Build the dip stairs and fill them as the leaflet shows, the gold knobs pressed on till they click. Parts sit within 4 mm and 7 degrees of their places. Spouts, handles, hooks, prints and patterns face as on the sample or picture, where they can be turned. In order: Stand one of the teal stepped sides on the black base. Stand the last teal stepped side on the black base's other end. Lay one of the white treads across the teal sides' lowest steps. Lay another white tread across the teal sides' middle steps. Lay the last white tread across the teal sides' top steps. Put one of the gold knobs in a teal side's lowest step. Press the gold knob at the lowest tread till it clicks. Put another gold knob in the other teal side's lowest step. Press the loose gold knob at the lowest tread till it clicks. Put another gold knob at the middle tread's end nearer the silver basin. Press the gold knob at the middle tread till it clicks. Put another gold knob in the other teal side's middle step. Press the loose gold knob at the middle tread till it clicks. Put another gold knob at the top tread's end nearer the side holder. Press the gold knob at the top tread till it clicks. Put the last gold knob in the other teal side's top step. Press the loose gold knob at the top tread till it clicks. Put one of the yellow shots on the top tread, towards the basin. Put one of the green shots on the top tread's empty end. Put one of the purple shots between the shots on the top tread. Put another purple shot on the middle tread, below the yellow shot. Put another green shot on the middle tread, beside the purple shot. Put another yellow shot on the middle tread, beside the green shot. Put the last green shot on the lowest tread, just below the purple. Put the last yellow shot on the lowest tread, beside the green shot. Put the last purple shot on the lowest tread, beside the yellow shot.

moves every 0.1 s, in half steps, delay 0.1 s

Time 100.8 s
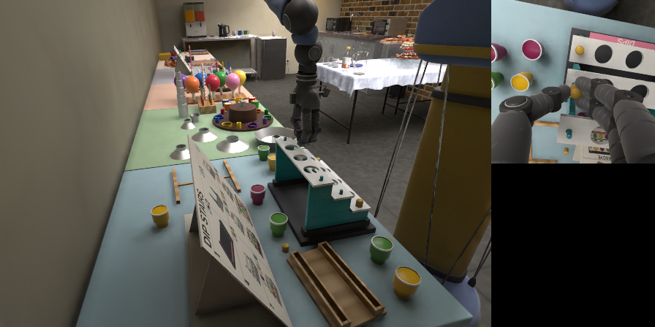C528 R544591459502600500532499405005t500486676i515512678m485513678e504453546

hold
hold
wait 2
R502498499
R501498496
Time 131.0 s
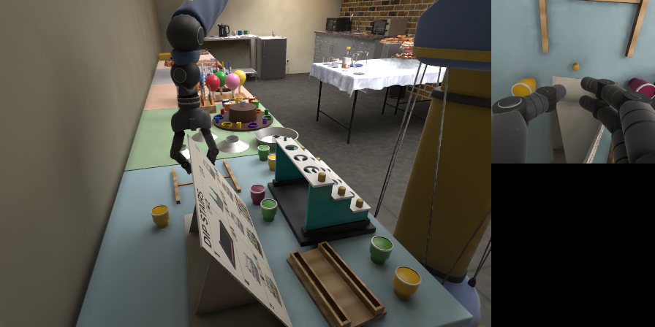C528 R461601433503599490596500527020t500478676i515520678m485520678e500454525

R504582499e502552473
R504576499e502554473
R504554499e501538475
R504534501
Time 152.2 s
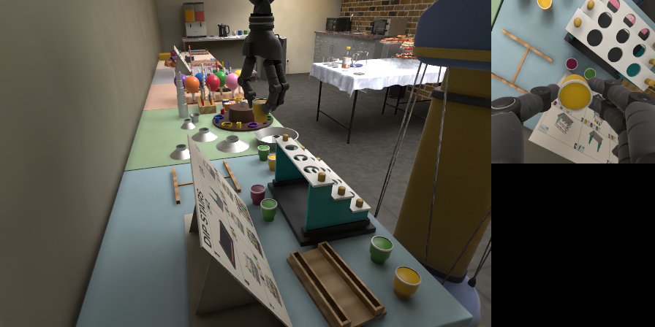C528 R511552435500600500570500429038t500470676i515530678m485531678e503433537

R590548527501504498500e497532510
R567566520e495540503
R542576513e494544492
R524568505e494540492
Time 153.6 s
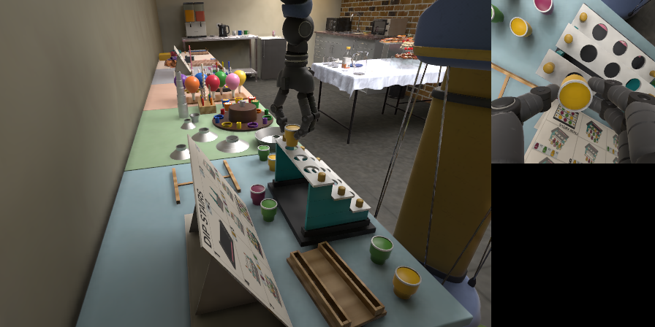C528 R532574442501600500568500427038t500470676i515530678m485531678e502444535

R502496499
R502498499
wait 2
R502502499
R502510499
R502514499
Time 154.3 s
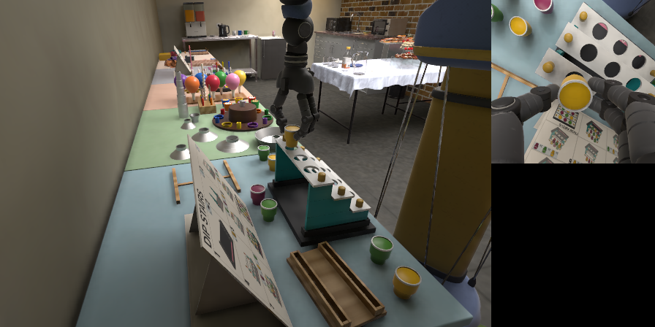C528 R532575441501600500568500427038t500470676i515530678m485531678e502445534

R504516499
R504518499
R504520499
R502520499
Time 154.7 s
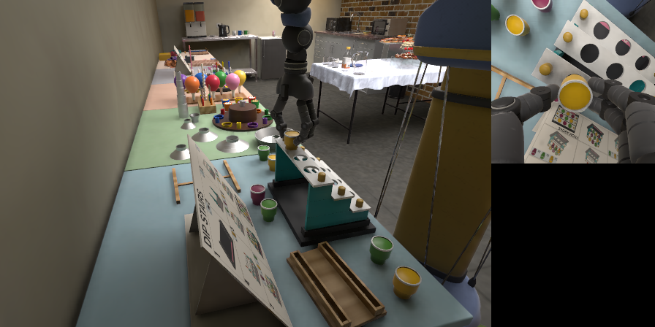C528 R532579441501600500568500427038t500470676i515530678m485531678e501447533

R502516501
R502508501
hold
hold
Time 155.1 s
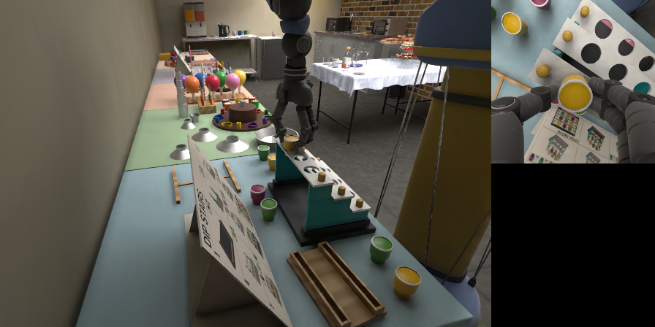C528 R532582441501600500568500427038t500470676i515530678m485531678e501449533

Rt500505499i500495499m500495499
R504496501t500502500i500498500m500498500
Rt500499500i500501500m500501500
Rt500498500i500502500m500502500
Rt500497500i500504500m500504500
hold
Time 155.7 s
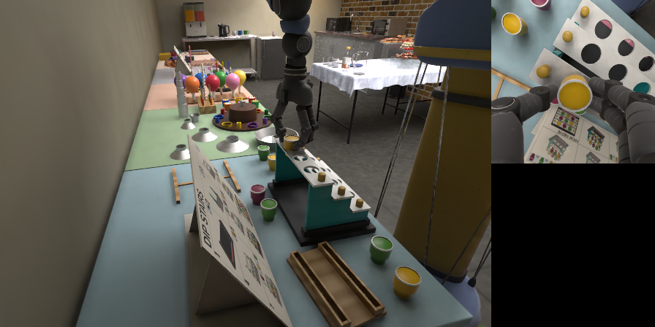C528 R532582442501600500568500427041t500468677i515531678m485532678e501449533

Rt500497500
R502494499m500501500
R502484499
R502470501t500496500i500503500m500503500e502482513
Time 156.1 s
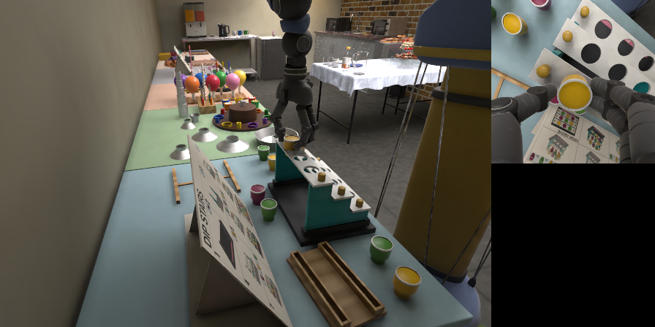C528 R532582441501600500568500427048t500464677i515534678m485535678e501449533

R502446501t500496500i500504500m500504500e504470514
R501430496500496500500m500503500e505466518
R499438489500482500500e503470509
R494462486500470500500e502480501
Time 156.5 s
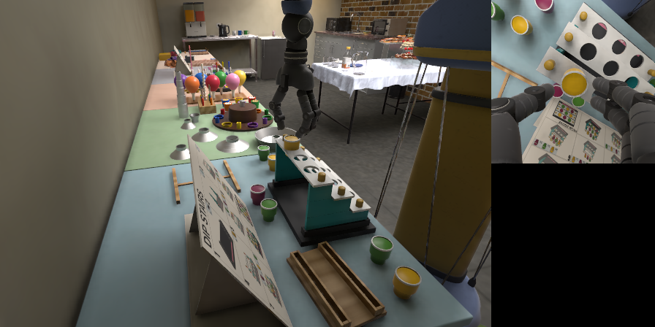C528 R531571441501600500570499428055t500461677i515538678m485538678e502444535

R491482483500464500500
R491496481502464501500
R491502481502462501500
R493502481500462500500
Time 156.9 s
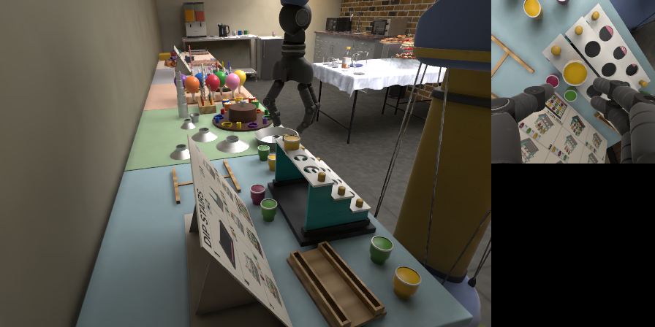C528 R529568437501600500588499452055t500461677i515538678m485538678e501440532

R493502483499464502500
R492502485499464502500e498494487
R491502483500462500500e498496487
R491502483500462500500e498500491
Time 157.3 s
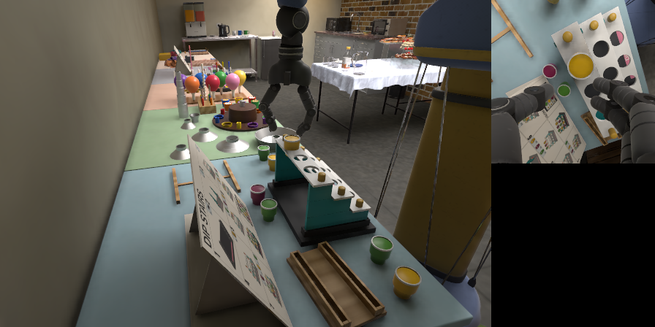C528 R526569434500600500597500474055t500461677i515538678m485538678e501440529

R491504483499464502500e498504491
R491500483499462502500e498498491
R493500483500462500500e498498485
R493502483500462500500e498500485
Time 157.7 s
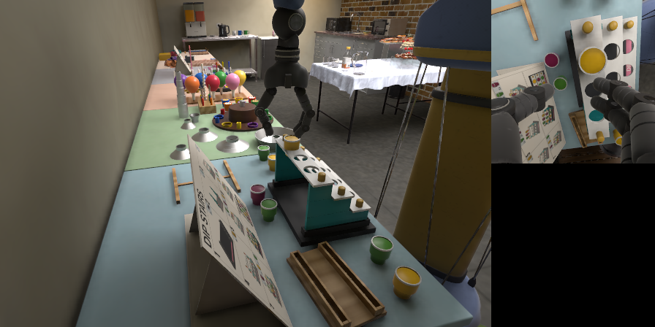C528 R524570430500600500600500502055t500461677i515538678m485538678e501439526

R491500481499464502500
R491504483499464502500
R491502483500464500500
R493502483500462500500
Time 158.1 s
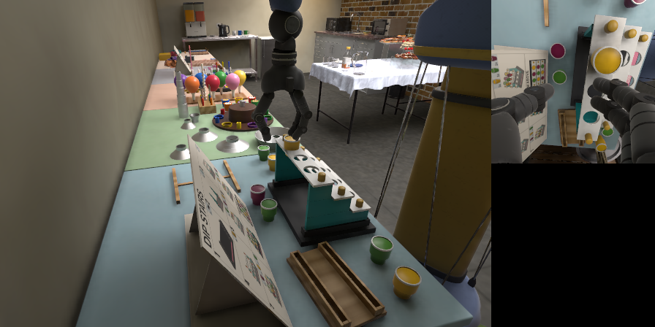C528 R521571426500600500596500529055t500461677i515538678m485538678e500438522

R493500483500462500500
R491500483499464502500e500496487
R491502483499464502500e500494487
R493502483500462500500e500496487
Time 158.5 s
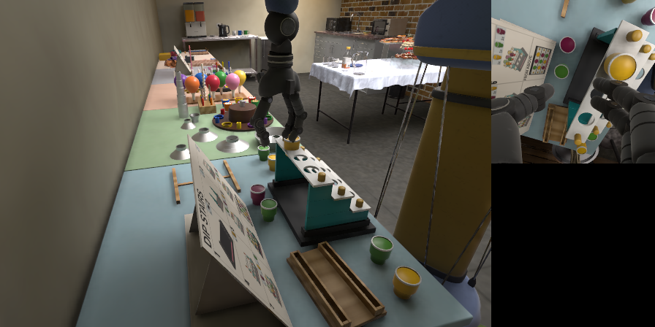C528 R519572423500600500584500554055t500461677i515538678m485538678e500438518

R491500481500462500500e499498483
R491502481500464500500e498498485
R491506483499464502500e499500483
R491512483499464502500
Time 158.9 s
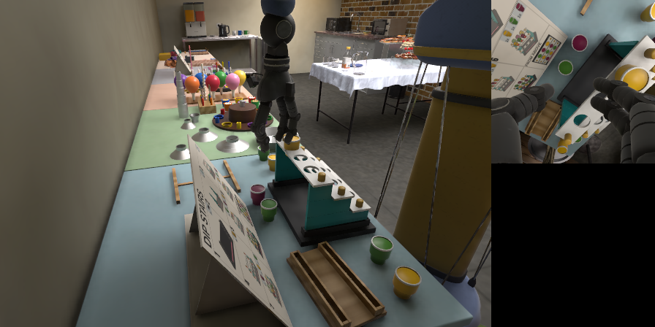C528 R516573419501600500567500575055t500461677i515538678m485538678e500436514

R493524483500464500500
R494544486500464500500
R493568488498470501500
R495588488498476501500e497546468
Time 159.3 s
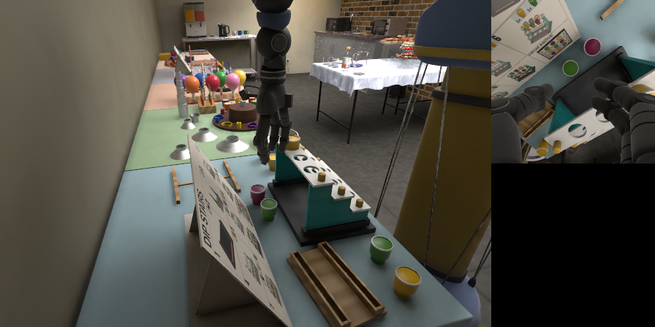C528 R514583415501600500543500590055t500461677i515538678m485538678e500441507

R498596493500484500500e498554466
R499592496499490502500
R502590499
R504582501e501586504
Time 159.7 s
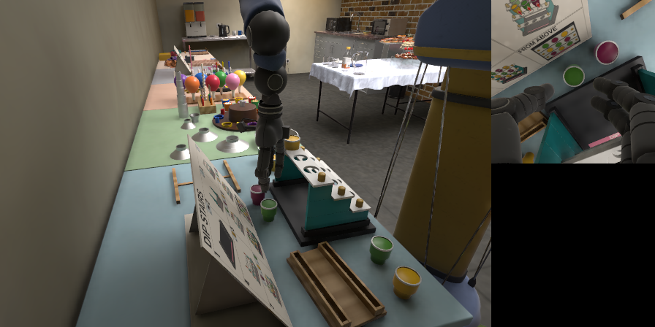C528 R513601414501600500535500594055t500461677i515538678m485538678e499449502

R504560501
R501538502
R502514499
R504504499
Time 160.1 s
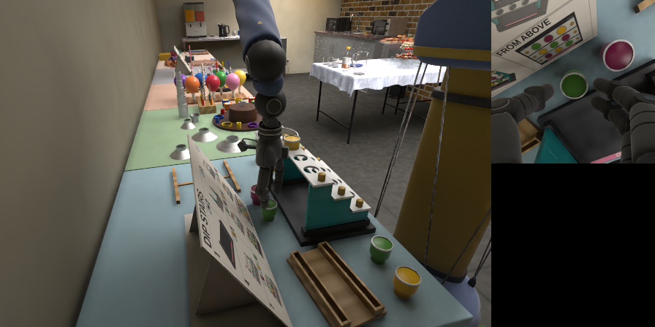C528 R513613414500600500535500594055t500461677i515538678m485538678e500461501

hold
hold
R502504501
R502514501
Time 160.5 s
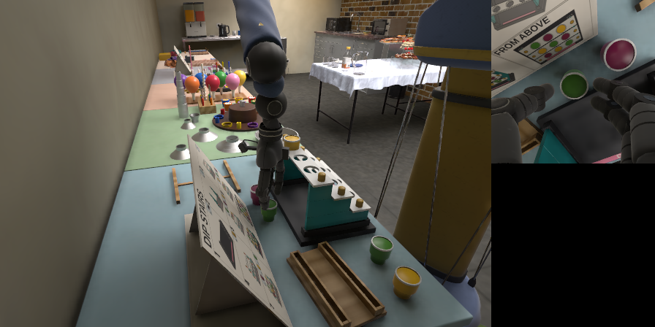C528 R513613414500600499535501594055t500461677i515538678m485538678e500462501

R502526501
R502532499
R504530499
R504520499t500505500i500495500m500496500
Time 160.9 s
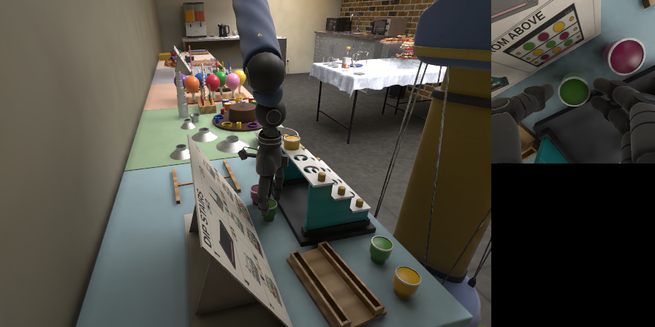C528 R513620414500600499535500594055t500461677i515538678m485538678e500466500

R502508499i500494500m500495500
R504502501t500506500m500495500
R504500501t500506500i500494500m500495500
Rt500506500i500494500m500495500
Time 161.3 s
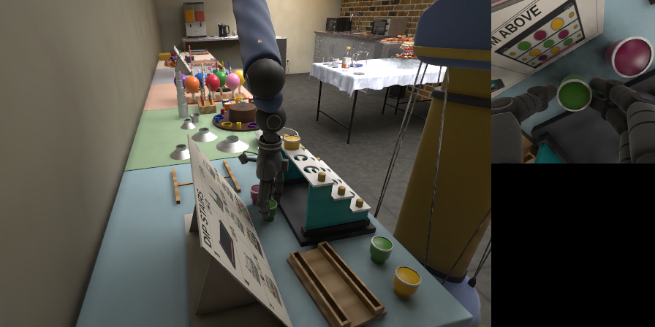C528 R513622414500600499535501594045t500466677i515533678m485533678e500468499

Rt500506500i500494500m500495500
Rt500502499i500498499m500499499
Rt500505498i500497498m500497499
Rt500507497i500494498m500495498
R502494499t500509498m500494499
R502482499t500508498i500493499
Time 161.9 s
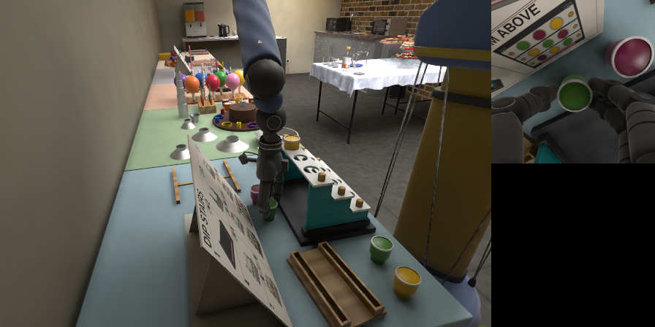C528 R513622414500600499535501594039t500469676i515531678m485531678e500468499

R502466501
R502440501e496466513
R502414499i500493498e495446517
R504394499
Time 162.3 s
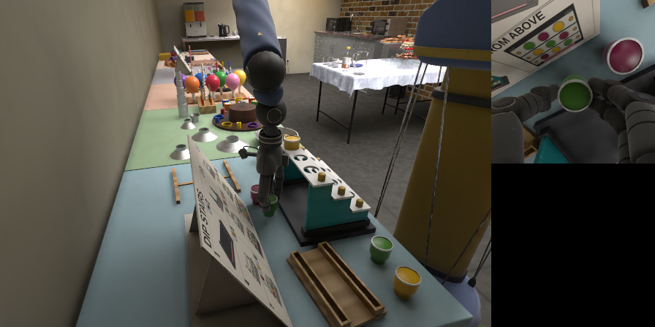C528 R513616414500600499535501594038t500470676i515530678m485531678e500464501

R509386498
R516382494
R528384492e501438511
R541392487502498499500e502440499
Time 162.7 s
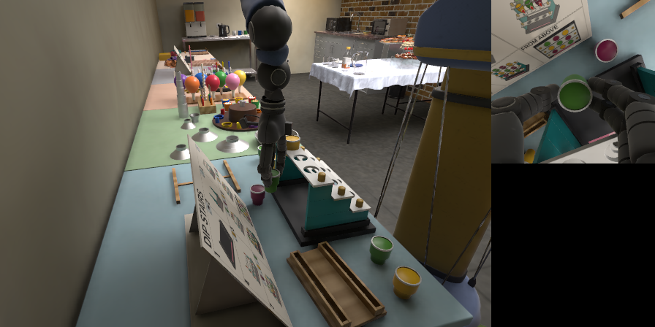C528 R515593414500600498535502594038t500470676i515530678m485531678e499451506

R558398482502496499500e503444489
R574414476502494501500e504458480
R585430474500494500500e505464468
R584472477
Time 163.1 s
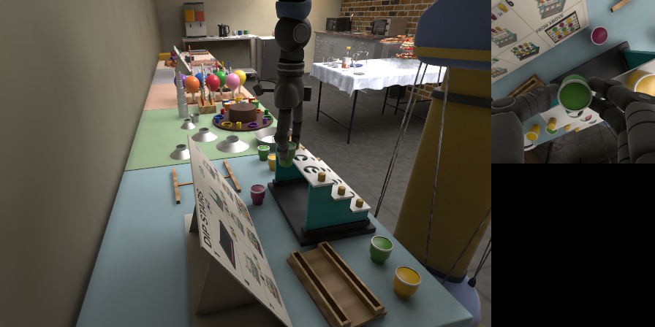C528 R526572410500600498533502595038t500470676i515530678m485531678e500439505

R571504478500496500500
R543528488
R516528494
R504516499
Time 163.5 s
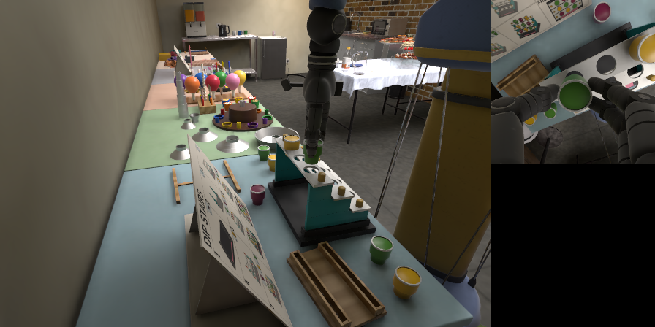C528 R539571406499600499530501595038t500470676i515530678m485531678e501439496

R504504501
hold
hold
hold
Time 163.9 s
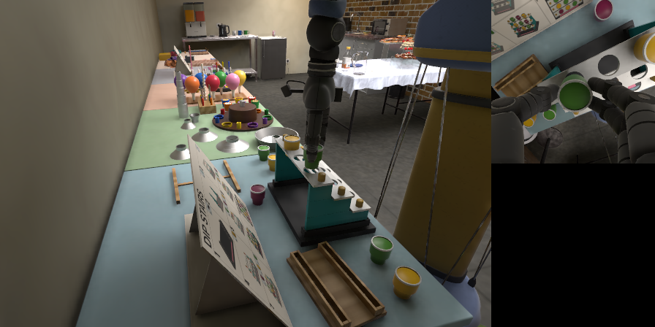C528 R539574406500600499530501595038t500470676i515530678m485531678e500440496

hold
R502504501
R504512501
R504514501
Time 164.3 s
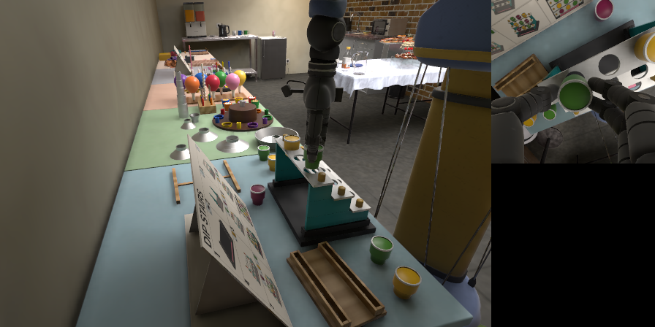C528 R539574406500600499530501595038t500470676i515530678m485531678e500441495

R504514499
R502518499
R504522499
R504520501
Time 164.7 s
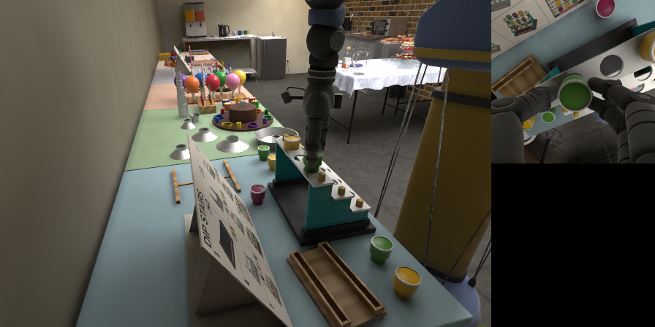C528 R540578406500600499530501595038t500470676i515530678m485531678e500443495

R502516501
R502508501
hold
hold
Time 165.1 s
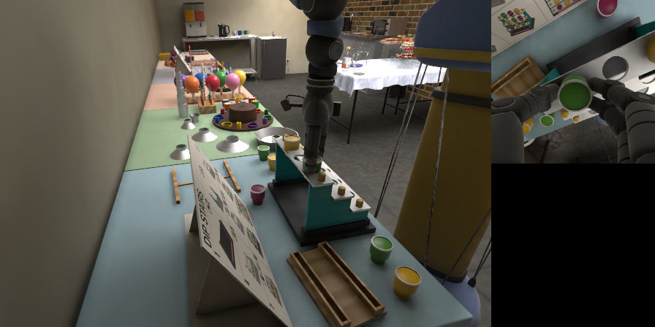C528 R539582406500600499530501595038t500470676i515530678m485531678e500446494

hold
R502498499
Rt500504499i500497499m500497499
R502496499t500499500i500499500m500499500
